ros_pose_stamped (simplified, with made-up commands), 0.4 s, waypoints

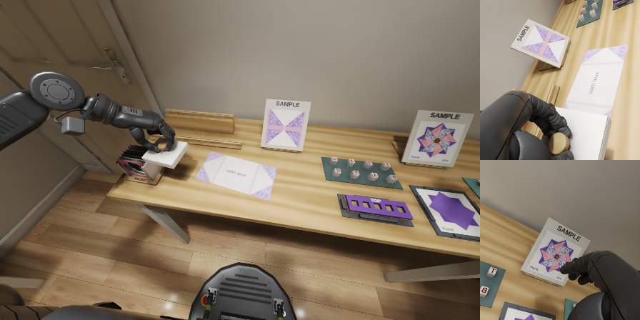R 422 -531 268, 0 0 -100, 95 -30 0, 96, tips 15 -12 123, 21 106 124, 4 106 125, -13 107 122, -28 104 102. L 427 286 157, -1 -6 -100, -56 83 -5, 13, tips 15 -36 123, 24 -63 125, 6 -64 124, -10 -42 56, -22 -41 51. Base. Camera 132 10 494, 63 9 -77, 13 -99 -2
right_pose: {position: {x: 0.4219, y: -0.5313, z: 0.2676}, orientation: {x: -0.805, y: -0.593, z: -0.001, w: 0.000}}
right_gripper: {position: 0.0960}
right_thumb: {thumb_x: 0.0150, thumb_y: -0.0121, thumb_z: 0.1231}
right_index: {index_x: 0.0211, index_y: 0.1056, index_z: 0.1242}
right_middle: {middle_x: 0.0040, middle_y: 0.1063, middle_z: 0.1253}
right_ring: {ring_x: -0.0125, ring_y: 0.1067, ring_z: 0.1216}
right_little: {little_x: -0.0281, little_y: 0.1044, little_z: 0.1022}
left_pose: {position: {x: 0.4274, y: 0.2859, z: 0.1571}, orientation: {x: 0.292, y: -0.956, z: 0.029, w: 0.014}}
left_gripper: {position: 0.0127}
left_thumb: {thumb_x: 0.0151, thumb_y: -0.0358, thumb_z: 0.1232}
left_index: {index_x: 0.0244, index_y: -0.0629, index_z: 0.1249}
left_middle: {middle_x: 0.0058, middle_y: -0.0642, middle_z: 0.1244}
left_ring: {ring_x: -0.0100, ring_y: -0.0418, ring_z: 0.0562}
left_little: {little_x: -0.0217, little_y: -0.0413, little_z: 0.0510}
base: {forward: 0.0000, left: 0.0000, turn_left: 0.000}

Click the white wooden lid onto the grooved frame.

right_pose: {position: {x: 0.4219, y: -0.5312, z: 0.2672}, orientation: {x: -0.805, y: -0.593, z: -0.001, w: 0.000}}
right_thumb: {thumb_x: 0.0149, thumb_y: -0.0120, thumb_z: 0.1231}
left_pose: {position: {x: 0.4353, y: 0.3842, z: 0.1548}, orientation: {x: 0.338, y: -0.940, z: 0.033, w: 0.016}}
left_gripper: {position: 0.0000}
left_thumb: {thumb_x: 0.0172, thumb_y: -0.0545, thumb_z: 0.1160}
left_index: {index_x: 0.0220, index_y: -0.0522, index_z: 0.1216}
left_middle: {middle_x: 0.0055, middle_y: -0.0564, middle_z: 0.1215}
left_ring: {ring_x: -0.0103, ring_y: -0.0417, ring_z: 0.0562}
left_little: {little_x: -0.0208, little_y: -0.0404, little_z: 0.0518}
base: {forward: 0.0007, left: 0.0007, turn_left: 0.000}
